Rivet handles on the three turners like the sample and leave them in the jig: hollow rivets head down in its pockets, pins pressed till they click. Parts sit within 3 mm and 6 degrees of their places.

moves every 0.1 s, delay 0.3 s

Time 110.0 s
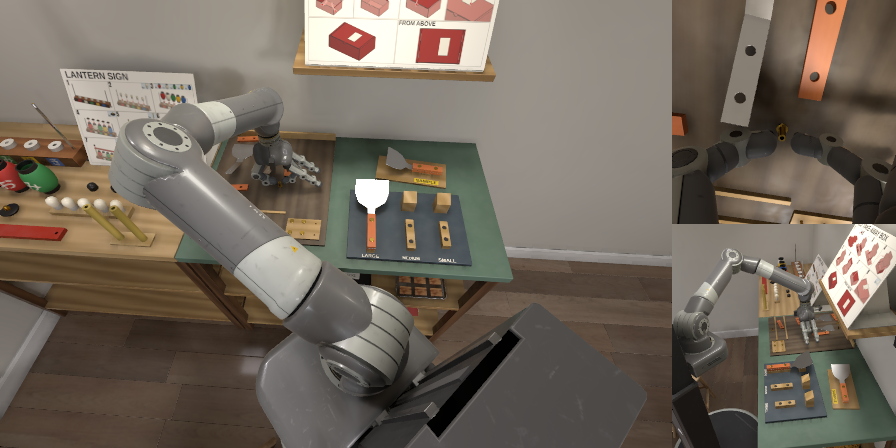C555 R454686420501600500600499510013t500481658i530624657m500517660r470625657e436578330 E460556

Rt500505500m500495500
Rt500504500m500495500
Rt500504500m500495500
Rm500495500
Rt500500499m500498499r500499501
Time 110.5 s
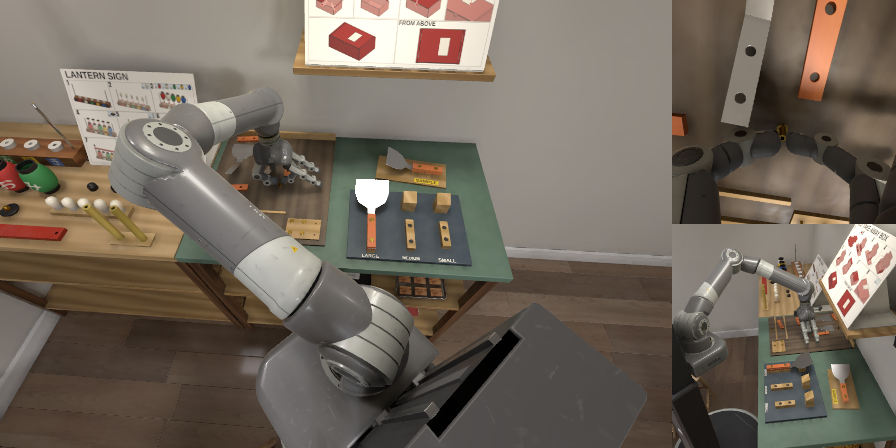C555 R454686420501600500600499510002t500486658i530624657m500511660r470625657e436578330 E460556

Rt500501498i500497502m500497497r500496504
Ri500495504r500494505
Rt500503498i500495504m500496498r500494505
Rt500503499i500499501
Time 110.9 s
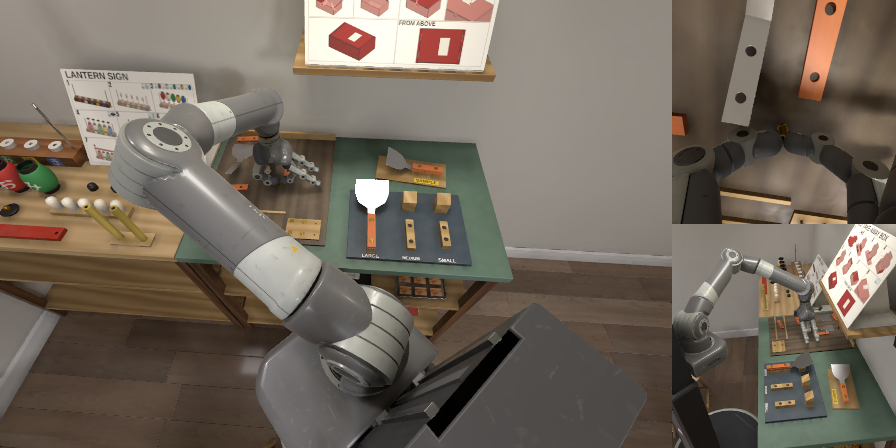C555 R454686420501600500600499510001t500486658i530621660m500510660r470623658e436578330 E460556

R500495500
R500488500i500502498r500502499
R502477499500500499500
R505466496500501497500
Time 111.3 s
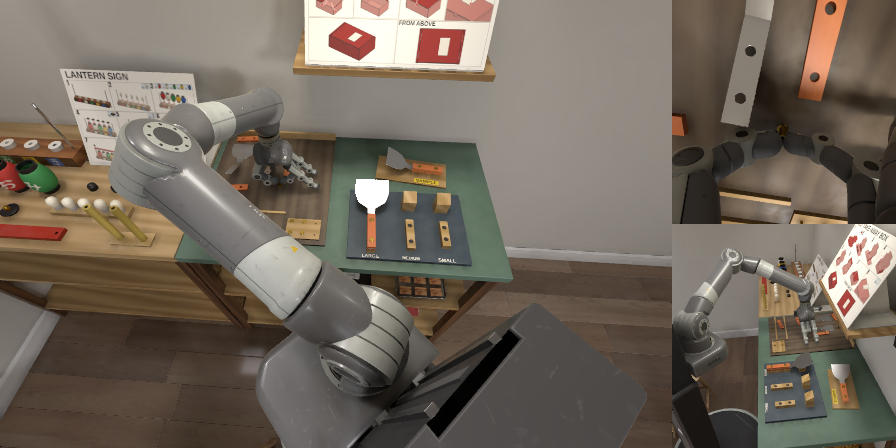C555 R454685420501600500600499510000t500486658i530617664m500510660r470615665e437577330 E460556

R516466490500502496500i500497502
R531477482500503496500i500495504r500498501e501484484
R543489477500502496500
R545496474500502496500r500497502
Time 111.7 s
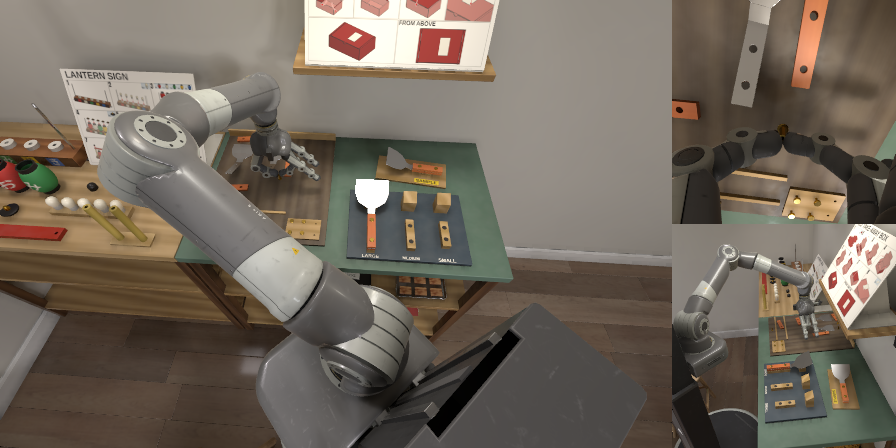C555 R458673417504600501600496508000t500486658i530616664m500510660r470617664e438570326 E460556

R546499473500502496500i500500499r500496503
R546500474500502496500
R546500474499502496500i500500499
R546500474499502496500i500499501
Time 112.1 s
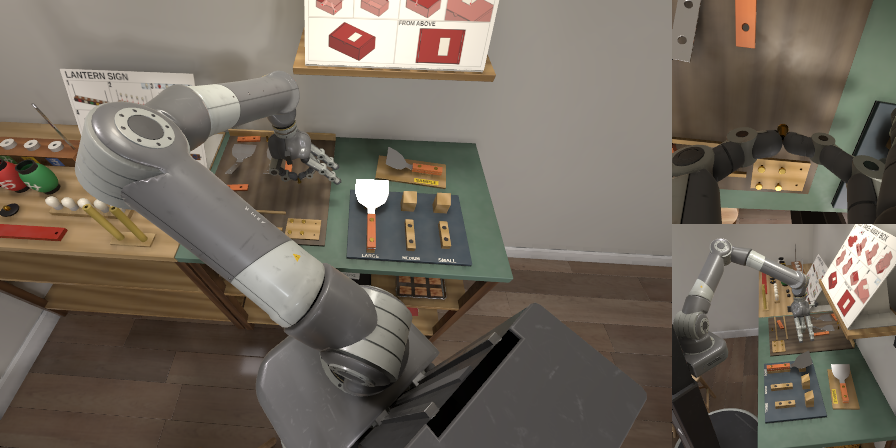C555 R480670405510599502599490505000t500486658i530611667m500510660r470612667e439564320 E460556

R545500474500502496500e503494496
R545500474500502495500
R545500474499502495500
R546500474499502496500
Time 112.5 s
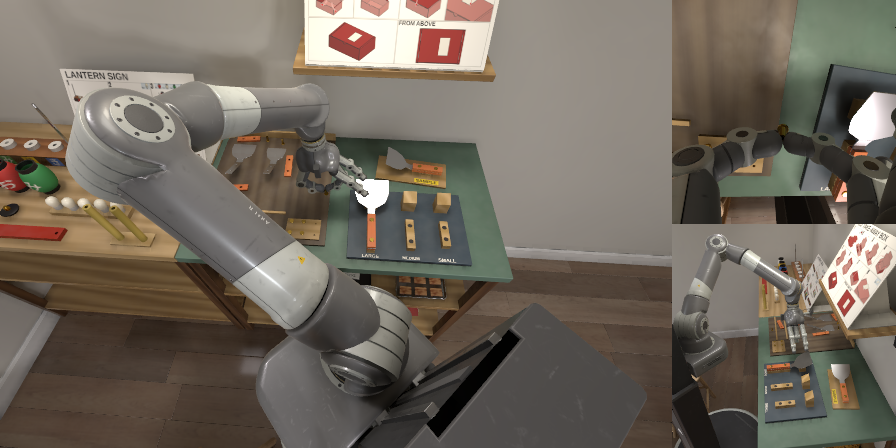C555 R497670395514599501599486502000t500486658i530612667m500510660r470611668e442559317 E460556

R546500474500502496500
R546500474500502496500
R546500474500502495500
R546500474499502495500
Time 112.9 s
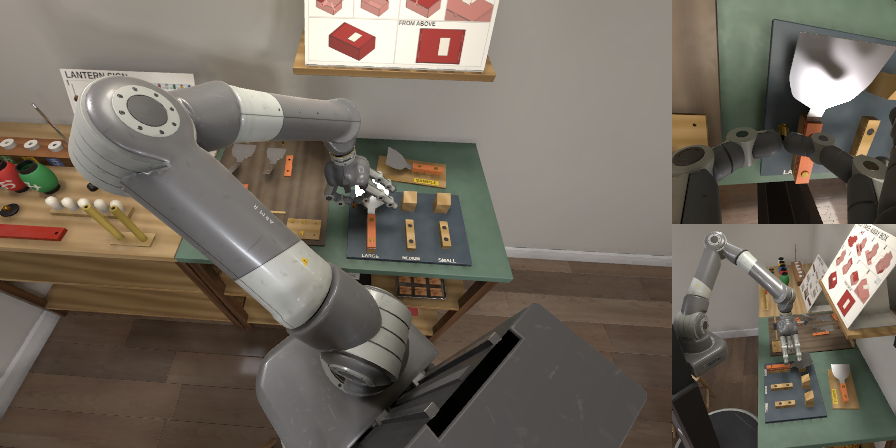C555 R518670383520598500598480499000t500486658i530611668m500510660r470611668e446555318 E460556

R545500474499502496500
R546502474500502497500
R541507477500502496500
R531514482500502495500
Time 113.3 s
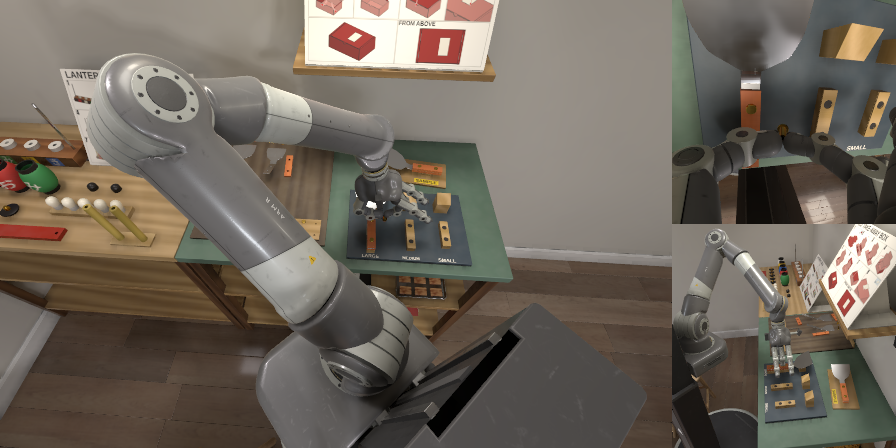C555 R538670371526597499597474497000t500486658i530611668m500510660r470611668e453551322 E460556

R518517489499502496500
R507515496
R501510500500501499500
R500505500
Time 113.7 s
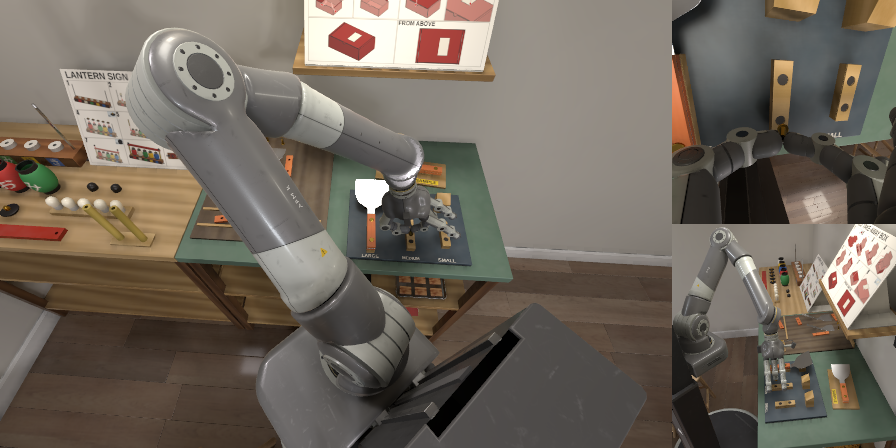C555 R552675363530595498595470494000t500486658i530611668m500510660r470611668e460550330 E460556

hold
hold
hold
hold
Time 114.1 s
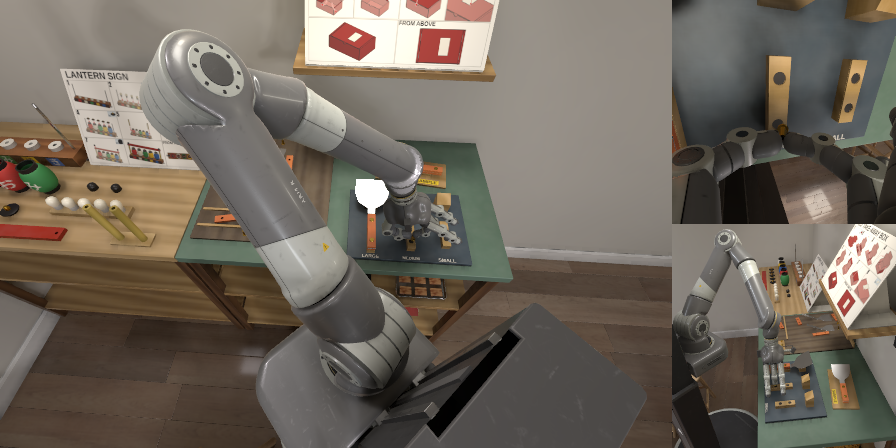C555 R553678363531595498595469493000t500486658i530611668m500510660r470611668e460552332 E460556

hold
R499503500
R499506500
R500506500
R500504500
R499502500
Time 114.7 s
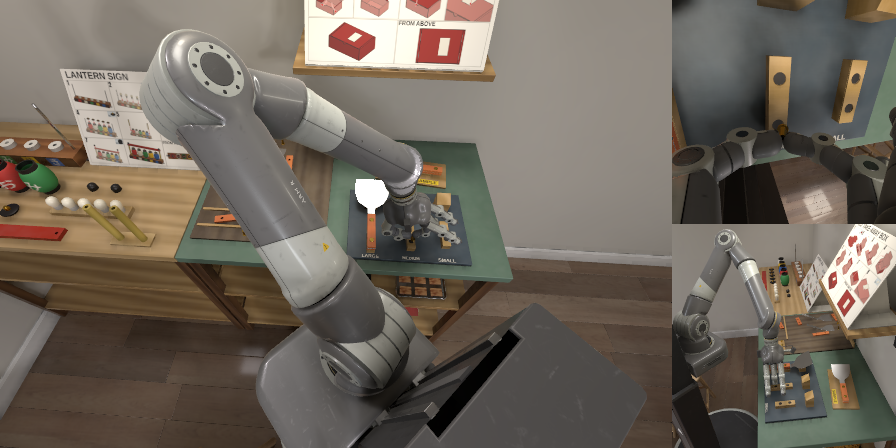C555 R552679363531595498595469493000t500486658i530611668m500510660r470611668e460552333 E460556

R499501500
R498501500
R497500500
R499500500501500504500
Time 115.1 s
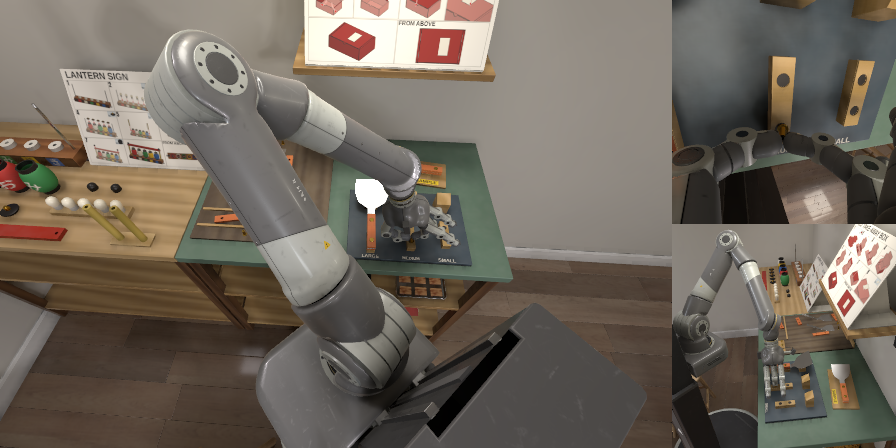C555 R552681363531595498595469493000t500486658i530611668m500510660r470611668e461552334 E460556

R501501500501500508500
R504501500501500511500
R504501500501500513500
R504501500501500514500
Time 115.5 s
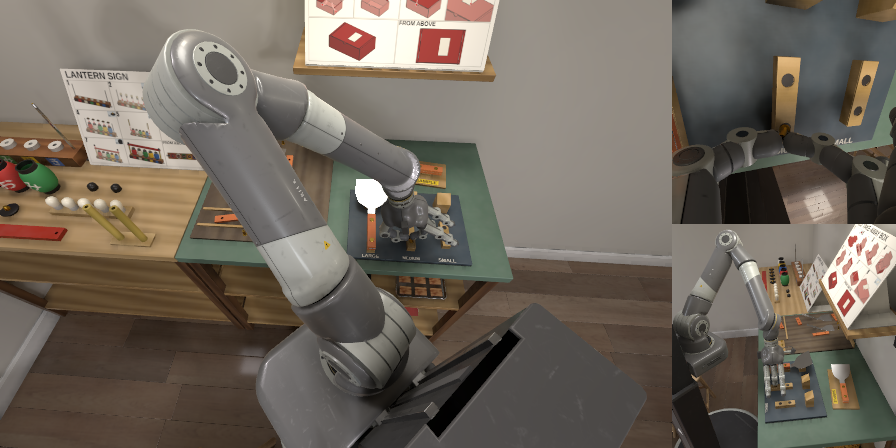C555 R552681363527596498596473493000t500486658i530611668m500509660r470611668e466549334 E460556

R504501500501500513500
R502501500500500508500
hold
R499500500
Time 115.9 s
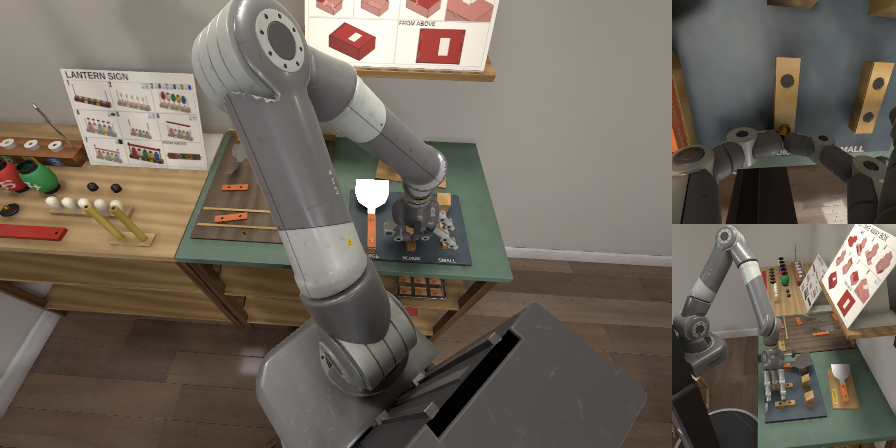C555 R553681363508600500599492493000t500486658i530611668m500510660r470611668e483543337 E460556

hold
Rm500498499
Rt500501500m500499500
Rt500499500m500501500
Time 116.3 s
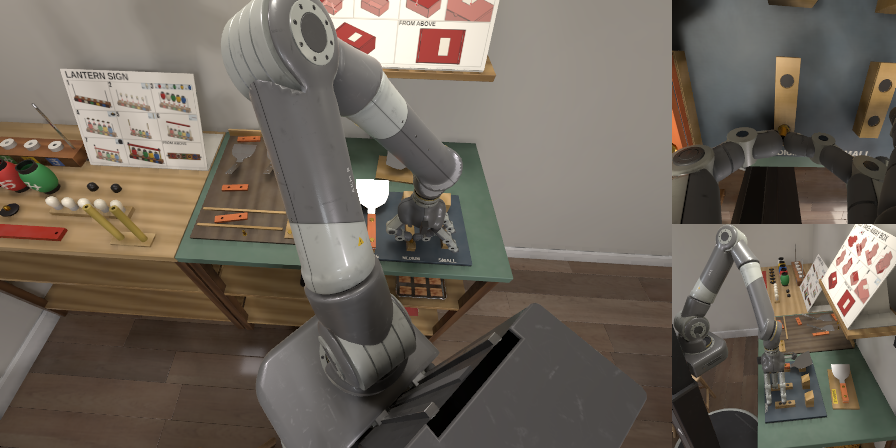C555 R553681363504600500600496493000t500486658i530611668m500510660r470611668e485543338 E460556

Rt500497500m500502500
Rt500496500m500504500
Rt500495500m500505500
Rt500495500i500507495m500507500r500507495
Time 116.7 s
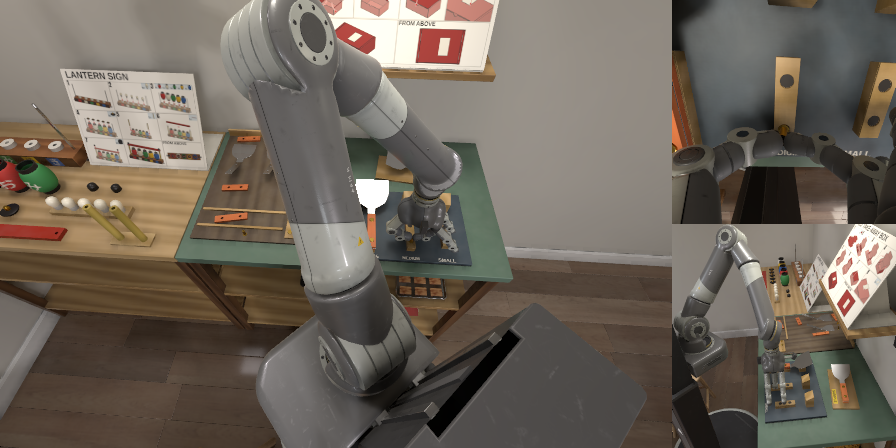C555 R553681363504600500600496493002t500486658i530611668m500510660r470611668e485543338 E460556

Ri500510492r500510492
Ri500511492m500503500r500511492
Ri500508494r500508494
Ri500505496r500505496
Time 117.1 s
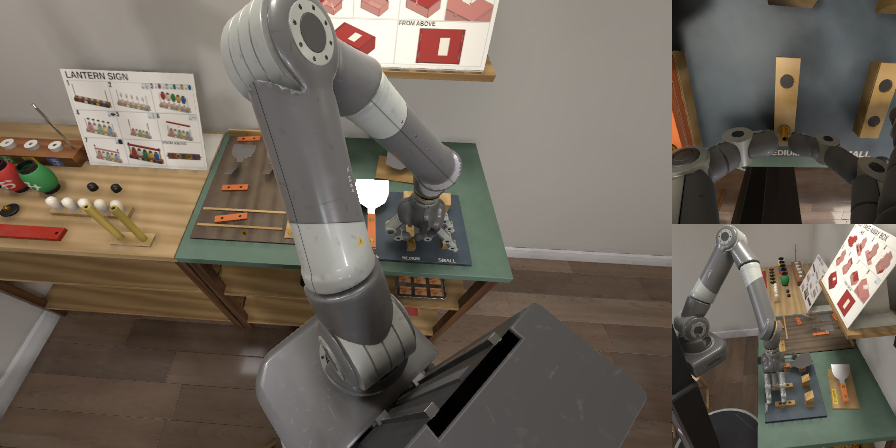C555 R553681363504600500600496493012t500481658i530614666m500516660r470614666e485543338 E460556

Rr500502498
hold
Ri500501499r500501499
Rr500504497
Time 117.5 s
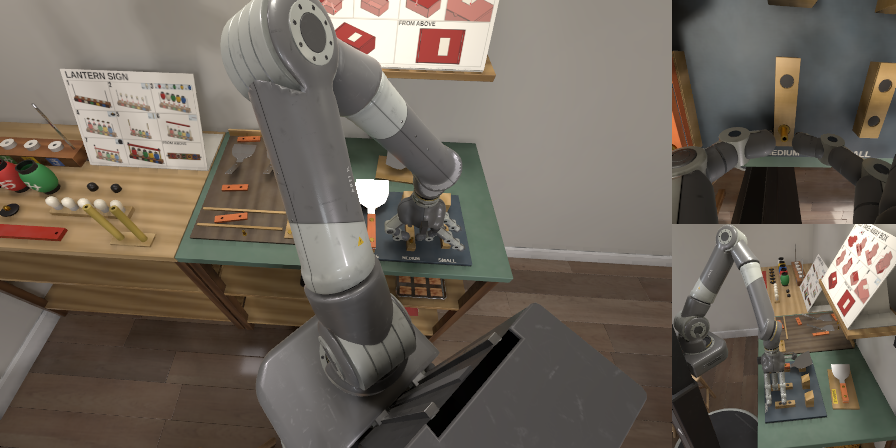C555 R553681363504600500600496493015t500479658i530624658m500518660r470624658e485543338 E460556

R500499500t500501499m500499499r500503497
R500492500t500501500i500502498m500499500
R497486500
R484487501t500501500e484495483
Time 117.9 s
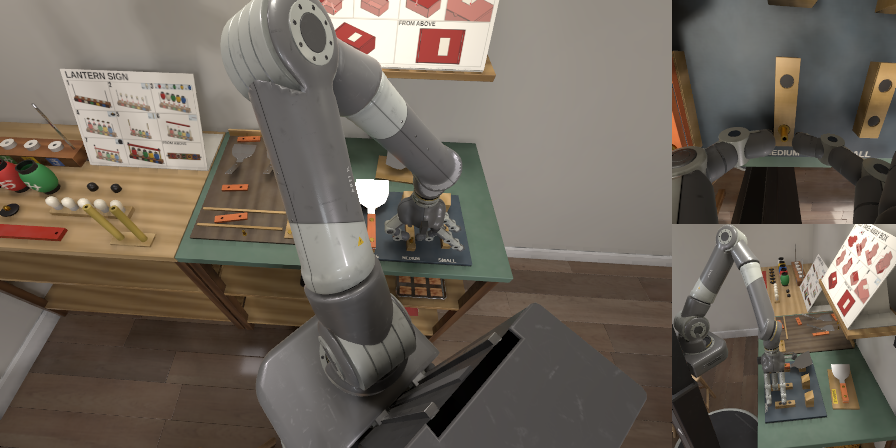C555 R553681363504600500600496493015t500479658i530623659m500518660r470624658e485543338 E460556

R469490502e475496479
R456495503i500503497e470498476
R450498504500500501500e468500474
R449500504
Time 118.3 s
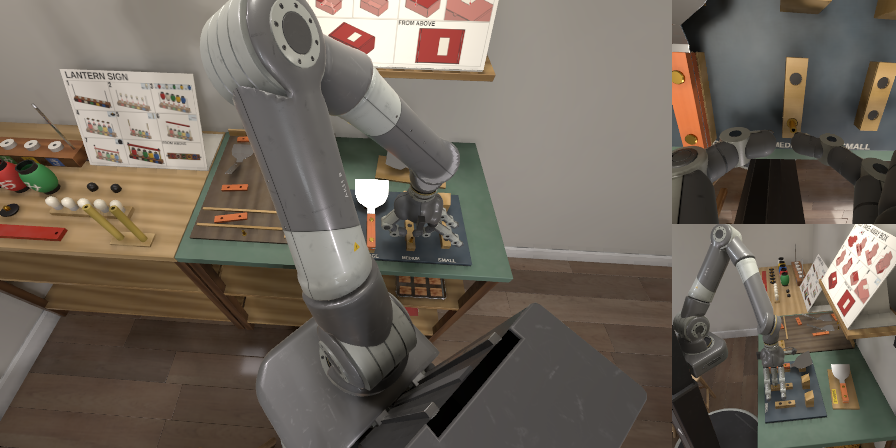C555 R546676363504600500600496492014t500480658i530623659m500517660r470624657e478540330 E460556

R449500504
R448500504
R448500504
R448501504
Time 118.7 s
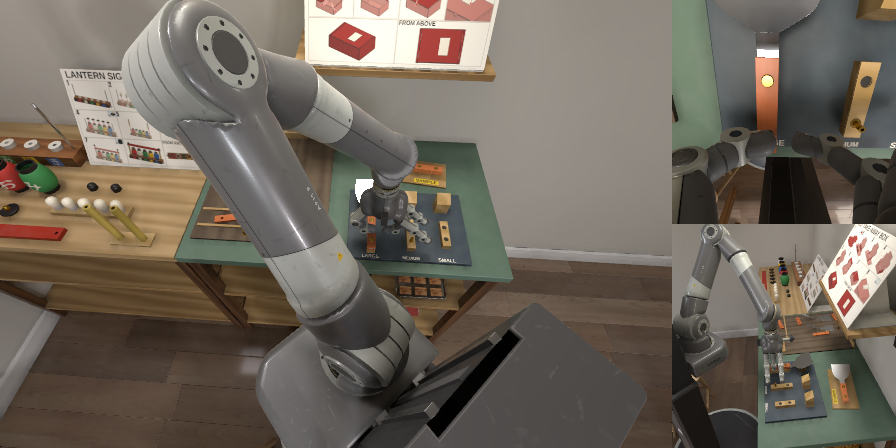C555 R524675365504600500600496492013t500480658i530622659m500517660r470624657e464541318 E460556

R449501504
R449500504500499502500
R448500504
R448500504
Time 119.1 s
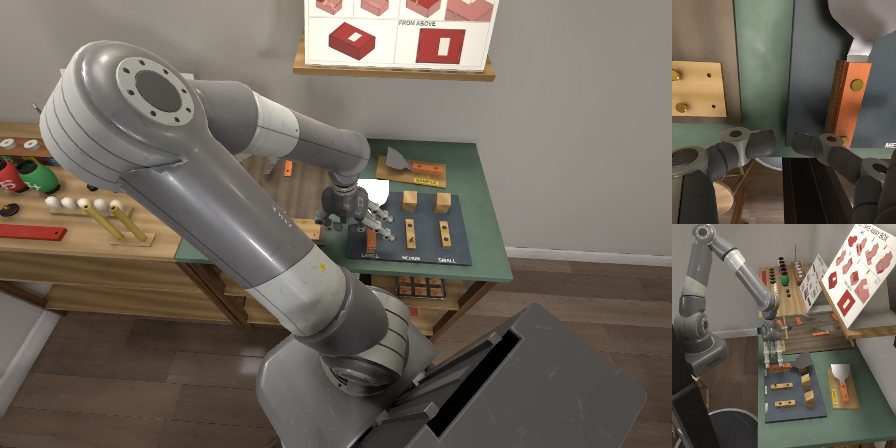C555 R498675367504600500600496492013t500480658i530622659m500517660r470624657e451545306 E460556

R449500504
R449500504
R448500504
R448500504
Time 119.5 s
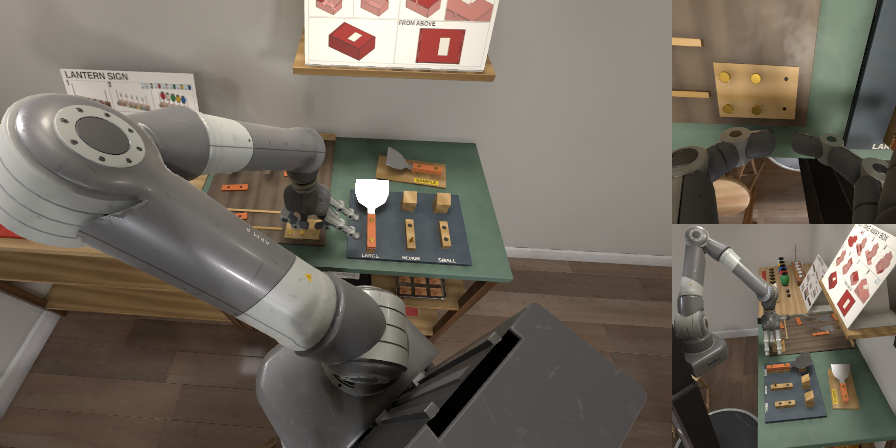C555 R478675369503600500600497493013t500480658i530622659m500517660r470624657e443549295 E460556

R449500504500500502500
R449500504
R450500505
R453504504e486517493
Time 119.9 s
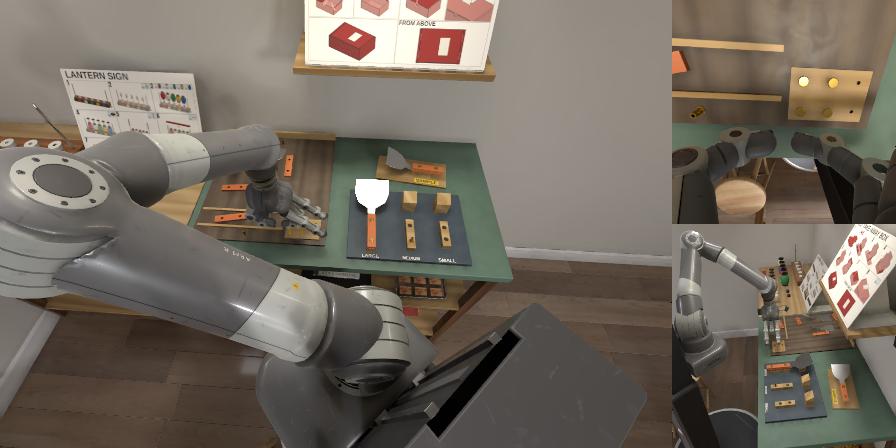C555 R455675371502600500600498493013t500480658i530622659m500517660r470624657e437555288 E460556

R461507503e487517496
R478510502
R494512501
R501508501
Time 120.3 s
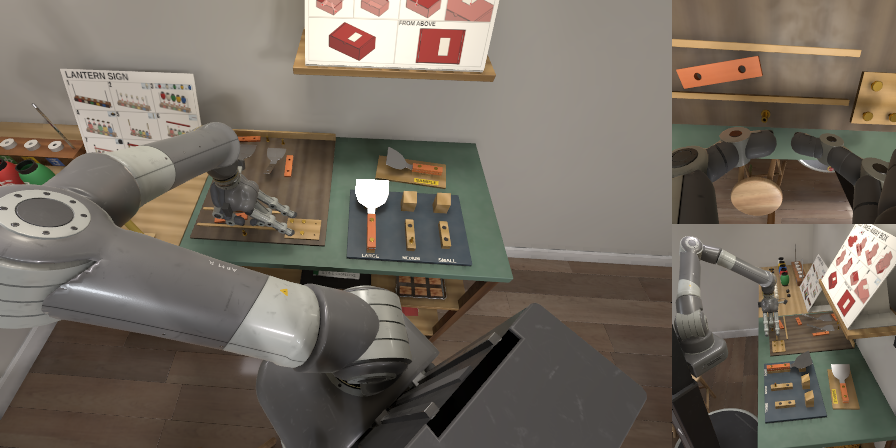C555 R434677373502600500600498493013t500480658i530622659m500517660r470624657e431563285 E460556

hold
hold
hold
R501506500
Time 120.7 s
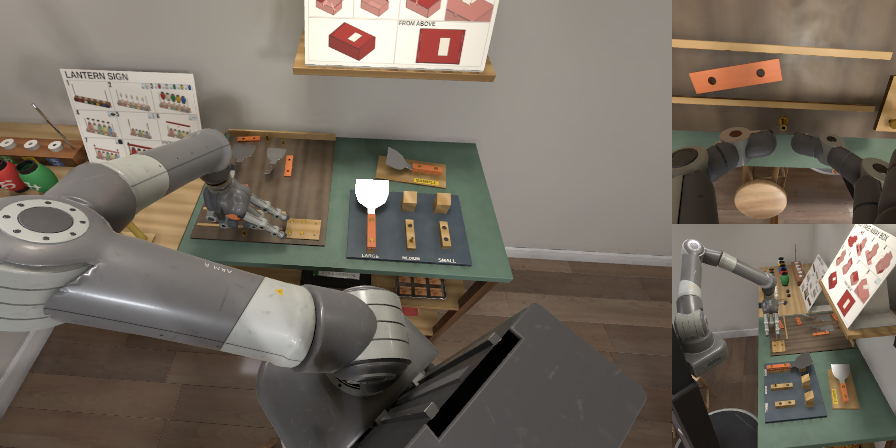C555 R432680373501600500600499493013t500480658i530622659m500517660r470624657e429565286 E460556

R501513499
R500514500
R500511500
R500506500
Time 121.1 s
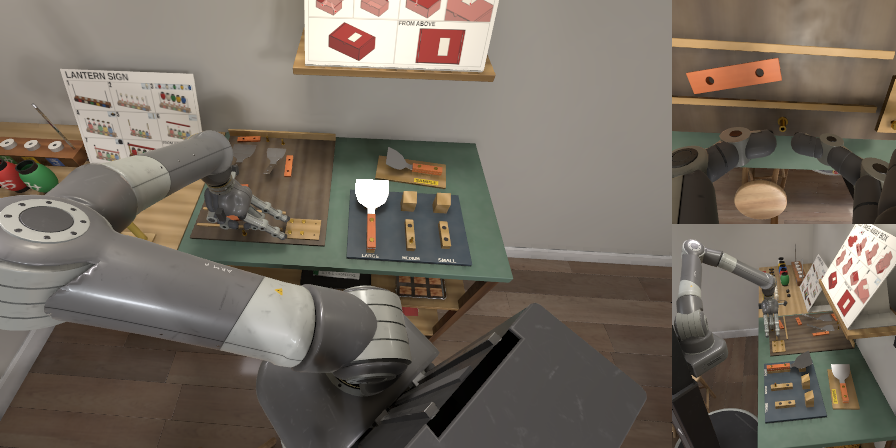C555 R433683373501600500600499493013t500480658i530622659m500517660r470624657e429566286 E460556

R500502500
hold
Rt500504500i500502498m500495500
Rt500505500
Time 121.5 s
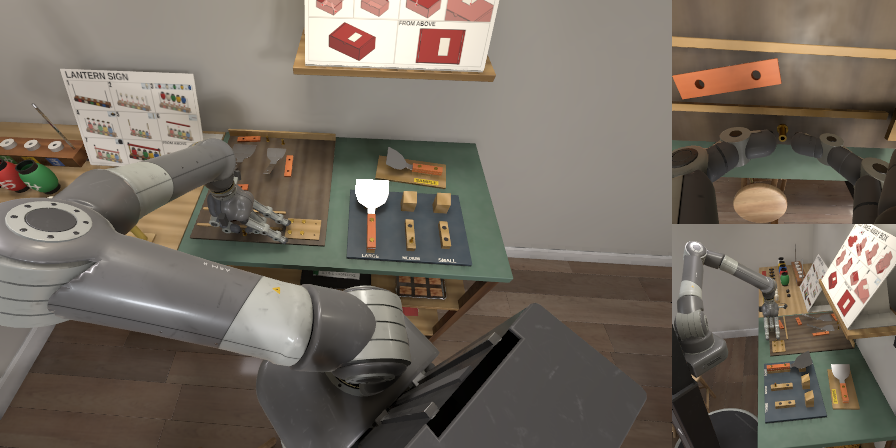C555 R433686373501600500600499493013t500480658i530622659m500517660r470624657e428568287 E460556

Rm500494500
Rt500504500m500494500
Rt500504500m500494500
Rt500504500
Rt500500499m500498498
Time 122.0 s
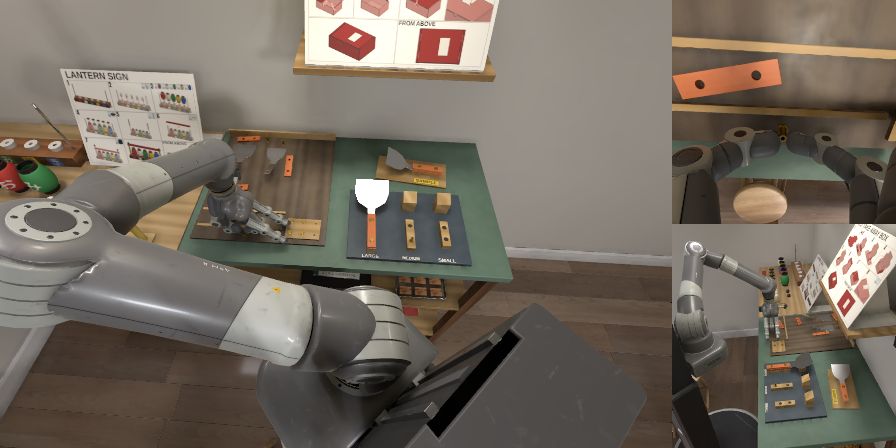C555 R433686373501600500600499493002t500485658i530621660m500511661r470624657e428568287 E460556

Rt500501498i500500499m500496497r500495504
Ri500498501r500493506
Rt500503498i500498502m500496498r500493506
Rt500503499r500493505
